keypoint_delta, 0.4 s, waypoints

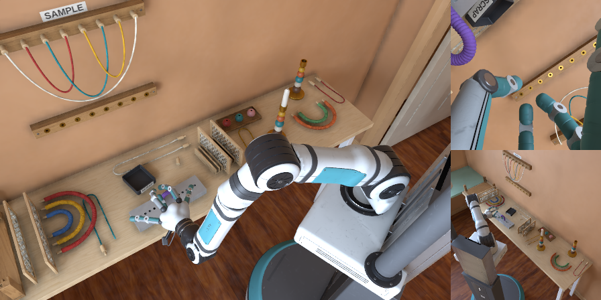R -175 1010 611, -59 12 80, -6 -99 11, 26, tips 0 -21 147, 109 -35 133, 12 17 147, -12 17 146, -113 -36 129. Base. Camera 1178, 3 78 62, 100 -4 0

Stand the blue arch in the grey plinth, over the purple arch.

R498501500500496500501505499t500500500i503499496m500500500r500500501l500500500 B559588500
